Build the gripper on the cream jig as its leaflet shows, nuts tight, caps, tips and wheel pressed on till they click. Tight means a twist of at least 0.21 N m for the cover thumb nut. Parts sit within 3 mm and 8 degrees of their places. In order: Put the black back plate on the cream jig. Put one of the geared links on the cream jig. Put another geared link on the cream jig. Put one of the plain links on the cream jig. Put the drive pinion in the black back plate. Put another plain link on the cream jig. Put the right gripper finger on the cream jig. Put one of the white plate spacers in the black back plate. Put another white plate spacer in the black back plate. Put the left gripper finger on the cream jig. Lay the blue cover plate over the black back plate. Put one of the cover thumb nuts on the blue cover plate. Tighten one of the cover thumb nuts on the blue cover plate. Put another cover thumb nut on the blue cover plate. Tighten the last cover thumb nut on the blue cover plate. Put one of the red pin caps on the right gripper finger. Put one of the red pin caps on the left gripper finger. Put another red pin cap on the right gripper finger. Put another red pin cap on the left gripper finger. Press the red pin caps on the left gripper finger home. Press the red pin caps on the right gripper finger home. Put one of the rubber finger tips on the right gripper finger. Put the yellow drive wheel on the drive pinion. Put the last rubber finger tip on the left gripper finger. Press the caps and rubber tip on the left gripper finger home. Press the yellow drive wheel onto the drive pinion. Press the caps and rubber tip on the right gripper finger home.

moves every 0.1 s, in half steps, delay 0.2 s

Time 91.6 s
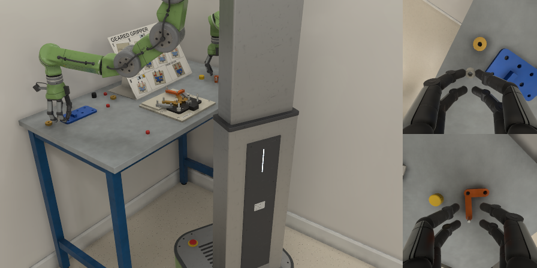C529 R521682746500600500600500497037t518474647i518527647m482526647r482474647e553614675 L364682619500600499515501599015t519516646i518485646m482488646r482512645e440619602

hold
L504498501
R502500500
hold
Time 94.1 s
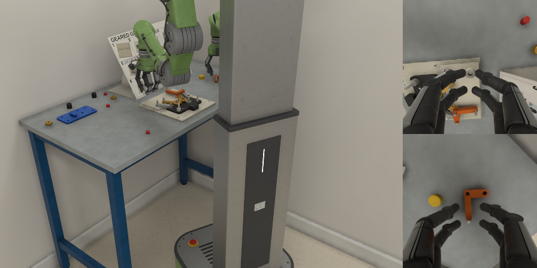C529 R521682746500600500600500497037t518474647i518527647m482526647r482474647e553614675 L448673670499600500426499567015t519516646i518485646m482488646r482512645e478629602

L640500524500462498500
L636500516500464498500t500498500i501503499
L629500511503468497500i501503499
L602504504503476497500i501503500
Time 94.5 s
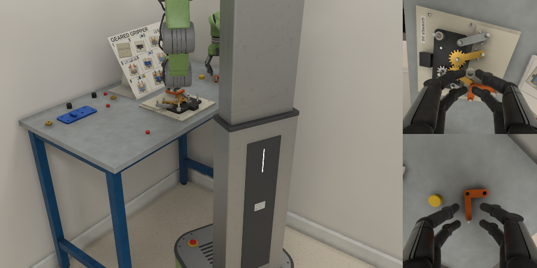C529 R521682746500600500600500497037t518474647i518527647m482526647r482474647e553614675 L476673676499600499410499544015t519516646i518485646m482488646r482512645e482631602

L572506501500484498500i501503499
L537504499i501503499
Li501503499
Li501503499
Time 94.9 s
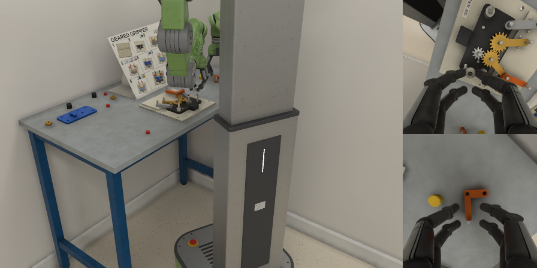C529 R521682746500600500600500497037t518474647i518527647m482526647r482474647e553614675 L497674678499600500404499527015t519516646i518485646m482488646r482512645e484632604

L499498498500498498500i501503499
Li502502499
Li502502499
Li502503499
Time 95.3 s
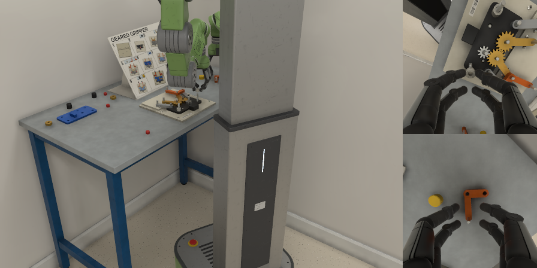C529 R521682746500600500600500497037t518474647i518527647m482526647r482474647e553614675 L499674678500600500403500526015t519516647i518485646m482488646r482512645e485632605

Li502503499
Li502503499
L499500498i502503499
Li502503499
Li502503499
Li502503499
Li502503499
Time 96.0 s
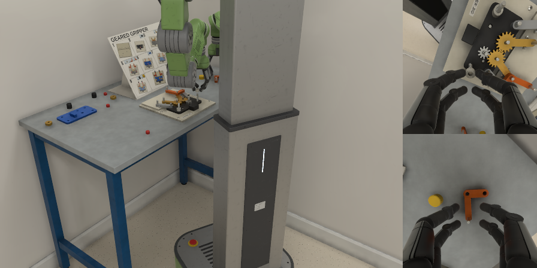C529 R521682746500600500600500497037t518474647i518527647m482526647r482474647e553614675 L499674678500600500403500525015t519516647i518485646m482488646r482512645e484632605

L499502496i502503499
L499508496500502500500i502503499
L499512496i502503499
L500510498i502503499
L500508498t500497499i502503499
L500508498i502503499
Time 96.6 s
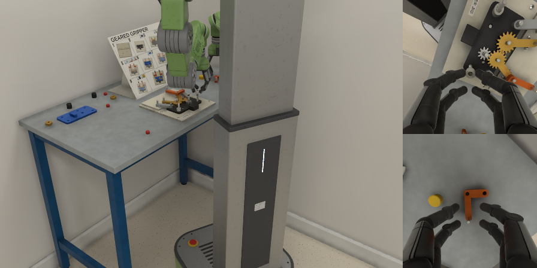C529 R521682746500600500600500497037t518474647i518527647m482526647r482474647e553614675 L499676677500600500403500526015t519516647i518485646m482488646r482512645e484633604

L500512498i502503499
L500518498i502503499
L499524498i502503499
L499524498i502503499
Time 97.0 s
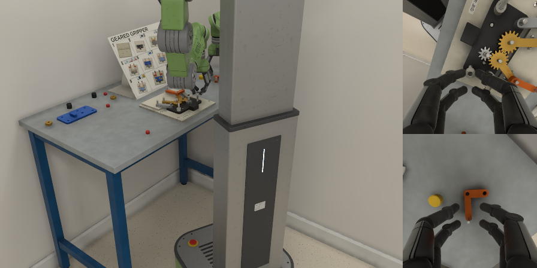C529 R521682746500600500600500497037t518474647i518527647m482526647r482474647e553614675 L499678677500600500403500526014t519516646i518485646m482488646r482512645e484633604

L500524498i502503499
L500524498i502503499
L501518496i502503499
L501508496i502503499
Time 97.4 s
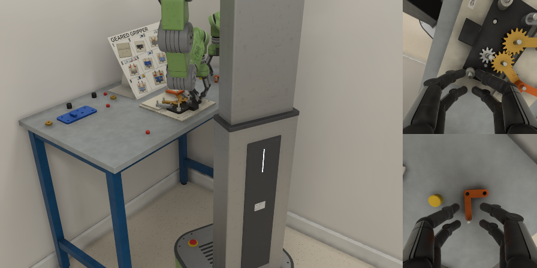C529 R521682746500600500600500497037t518474647i518527647m482526647r482474647e553614675 L499684677500600500403500526014t519516646i518485646m482488646r482512645e484634603

Li502503499
Li502503499
Li502503499
R499508498t500506500i500495500m500494500r500505500 Lt500499500i501501500
R495522497500498500500 Lt501500500i500501500
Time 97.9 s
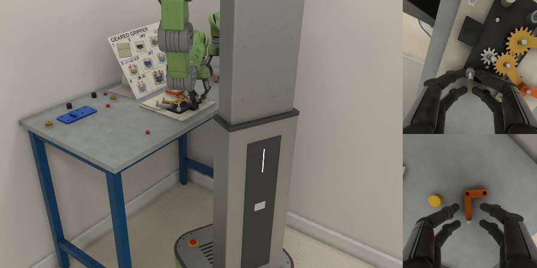C529 R521682746500600500600500497037t518474647i518527647m482526647r482474647e553614675 L499685677500600500403500526014t519516646i518485646m482488646r482512645e484634602

R495532497t500506500i500495500m500494500r500505500 L499498498t500501500i500499500m500499500r500501500
R496534499t500506500i500495500m500494500r500505500 Lt500502500i500498500m500498500r500502500
R499530498t500506500i500495500m500494500r500505500 Lt500503500i500497500m500497500r500503500
R500518498t500506500i500495500m500494500r500505500 L500496498t500503500i500497500m500496500r500504500
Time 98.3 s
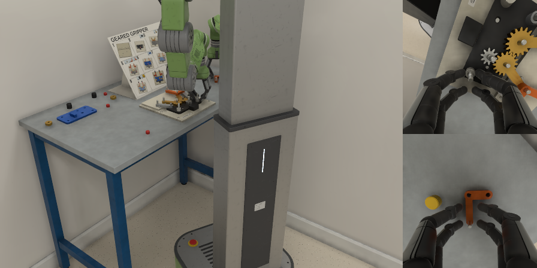C529 R521687746500600500600500498025t518481647i518521647m482520647r482479647e553615676 L499685677500600500403500526016t519517647i518484646m482488646r482512645e484634602

Rt500506500i500494500m500494500r500505500 L500488498t500507500i500493500m500490501r500509501
R501506496t500506500i500495500m500495500r500505500 L500478498t500505500r500509501
R501506496t500502499i500494500m500497500r500505500 L498466500i500495500m500493500r500507501
Rt500507497i500491497m500491497r500508497 L492458500500496500500r500504501
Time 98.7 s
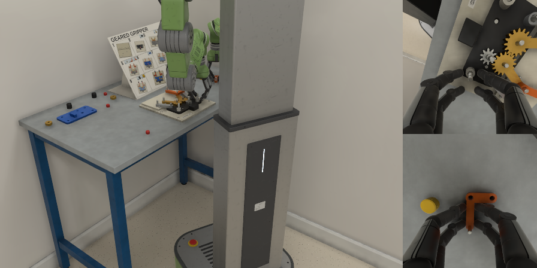C529 R520689746500600501600500498012t518487647i518516647m482515647r482484647e553616676 L499684677500600500403500526027t519522647i518479646m482481646r482518646e484634602

Rt500517491i500476488m500476488r500522489 L466454498500490500500m500498500
Rt500526485i500464478m500464478r500535479 L426458490500482500500
Rt500528484i500462476m500462476r500537477 L393468484500476500500r500501500
Rt500527484r500536477 L373484480498472500500
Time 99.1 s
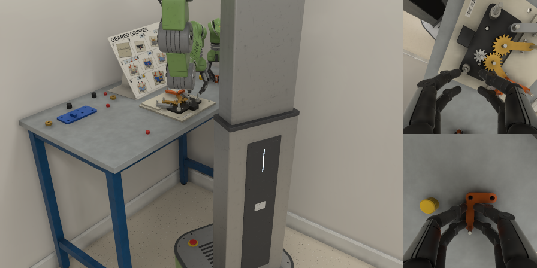C529 R521690746500600500600500498009t518489646i518514646m482513646r482487646e552616677 L494675677500600501402500522032t519524647i518476646m482476646r482524647e484633603

L365494478498470501500
Rr500535478 L364498475500470502500
L366500474500468502500
L365502472500466502500
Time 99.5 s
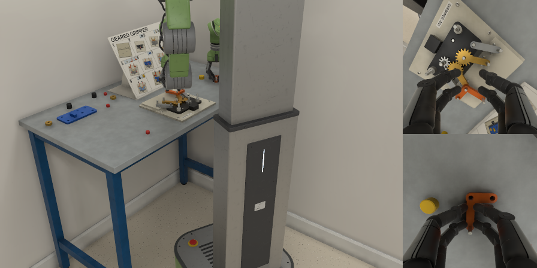C529 R520690746500600501600500498008t518490646i518514646m482513646r482488646e553616677 L468672673501600500400501502032t519524647i518476646m482476646r482524647e481632601

L363500469499466504500
L366500468499466504500
L366500466498466501500
R501500496 L366500466500466502500
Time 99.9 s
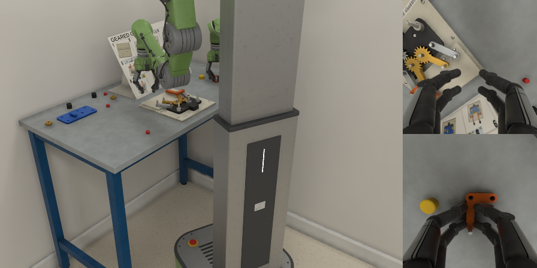C529 R520690746500600501600500498008t518490646i518514646m482513646r482488646e553616677 L441672668501600501402501479032t519524647i518476646m482476646r482524647e477631603

R501496496 L367500464499466504500
R501488496 L368500460499466504500
R501476496 L368498458500466502500
R501466496 L369498454500466502500
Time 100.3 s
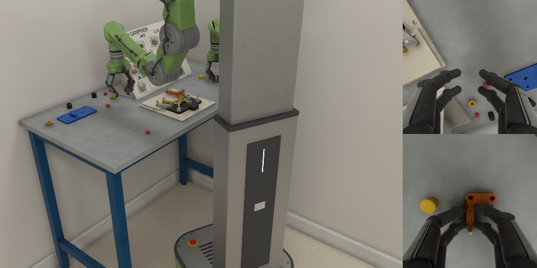C529 R520690746500600500600500498008t518490646i518514646m482513646r482488646e553616676 L413672662501600500410501456032t519524647i518476646m482476646r482524647e468630608

R502466499 L371498455500468502500
R502472499 L371500455500468502500
R502480499 L375508455499470504500
L385520458499472504500
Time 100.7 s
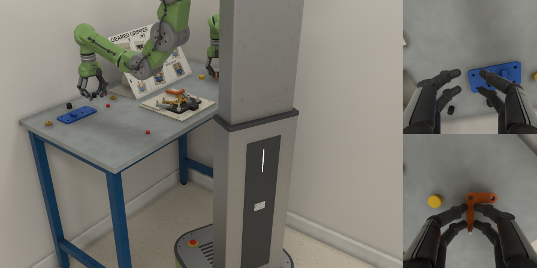C529 R520684746500600501600500498008t519490646i518514646m482513646r482488646e553615675 L386672653502600500423502436032t519524647i518476646m482476646r482524647e452625613

L411534466500478502500
L447542479501484502500
L481536491501490504500
L499518498
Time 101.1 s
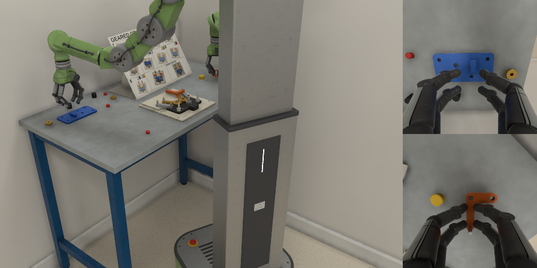C529 R520682746500600500600500498008t518490646i518514646m482513646r482488646e553614675 L365678646502600500435501424032t519524647i518476646m482476646r482524647e436618614

hold
hold
hold
hold
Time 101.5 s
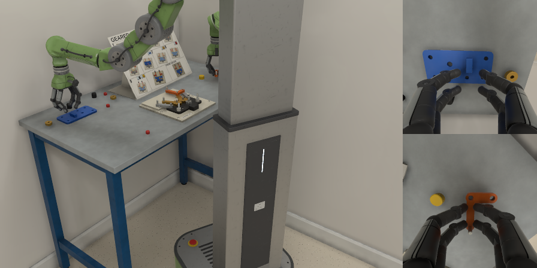C529 R520682746500600500600500498008t519490646i518514646m482513646r482488646e553614675 L363682645500600500438500422032t519524647i518476646m482476646r482524647e434618614

R500498500
R500496498
hold
hold
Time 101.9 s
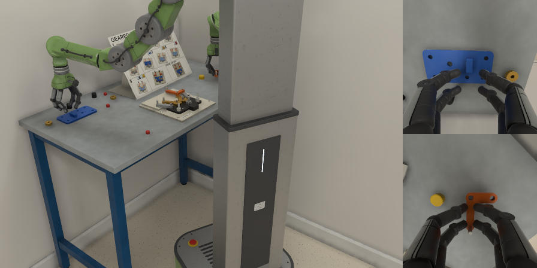C529 R520682746500600500600500498008t519490646i518514646m482513646r482488646e553614675 L363682645500600500438500422032t519524647i518476646m482476646r482524647e434618614

hold
R498480493500506500500
R487464485500516500500
R465460459500534500500
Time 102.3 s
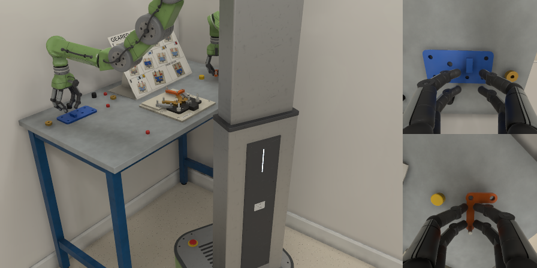C529 R520681746500600500600500498008t519490646i518514646m482513646r482488646e553614675 L363682645500600500438500422032t519524647i518476646m482476646r482524647e434618614

R443468431500554500500
R425480410498570500500
R417490402498578500500
R413498399498584500500
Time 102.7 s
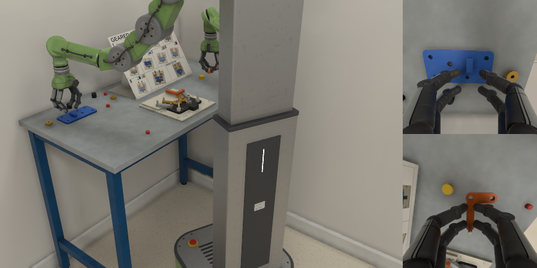C529 R511674736500600501595501469008t519490646i518514646m482513646r482488646e552615670 L363682645500600500438500422032t519524647i518476646m482476646r482524647e434618614

R415500401498586500500
R415500401498588501500
R415498401500590502500
R413498399500590500500
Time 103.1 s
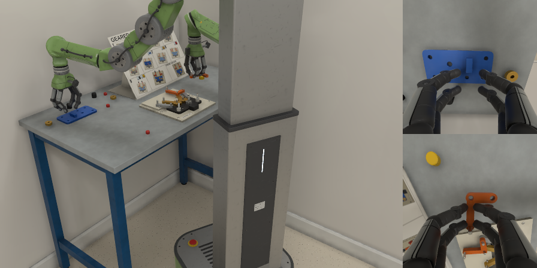C529 R492674716501600500561500421008t519490646i518514646m482513646r482488646e547618662 L363682645500600500438500422032t519524647i518476646m482476646r482524647e434618614

R413498399498588500500
R413498401500586502500
R415500401500584502500
R420502407500578502500
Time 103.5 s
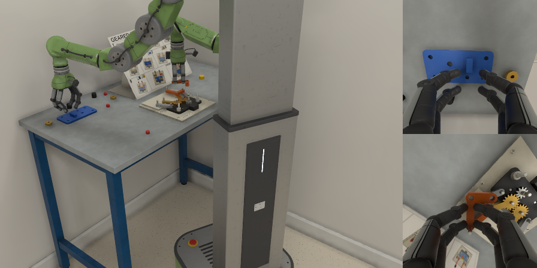C529 R474674695501600500502500400008t519490646i518514646m482513646r482488646e540620656 L363682645500600500438500422032t519524647i518476646m482476646r482524647e434618614

R426504414498568501500
R446508435498550501500t500526485i500462476
R465512457500532502500
R484510480499516504500
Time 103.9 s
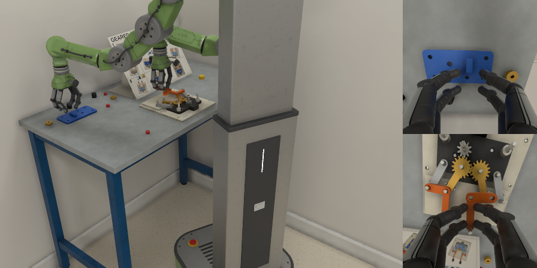C529 R457675677501600500452501412008t519490646i518514646m482513646r482488646e531619652 L363682645500600500438500422032t519524647i518476646m482476646r482524647e434618614

hold
R504498501500500502500
hold
hold
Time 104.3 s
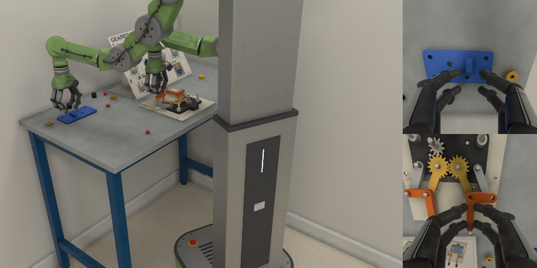C529 R454676673500600500443500418008t519490646i518514646m482513646r482488646e528619650 L363682645500600500438500422032t519524647i518476646m482476646r482524647e435618614

R500502500
R498506500500502502500
R500508500
R502506500
